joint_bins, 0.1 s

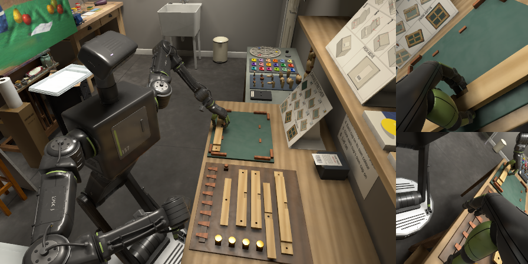R joints 82 45 -90 109 118 -72 -71, 345 -97 155, 0 1 -100, -62 78 0, 96, tips 15 -12 123, 21 106 124, 4 106 125, -13 107 122, -28 104 102. L joints 66 129 -120 115 21 -6 68, 140 579 46, 0 1 -100, -91 -40 -1, 35, tips 15 -20 124, 24 -70 125, 6 -70 125, -10 -43 56, -22 -42 51. Torso joints 442. Base. Camera 707 -465 926, -45 65 -61, 83 55 -3

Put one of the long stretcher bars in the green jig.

128 128 128 128 128 128 128 255 128 128 128 128 128 128 128 128 128 128 128 128 128 128 128 125 126 128 126 130 131 129 52 127 128 128 128 128 128 128 127 129 128 128 128 128 128 128 128 128 128 128
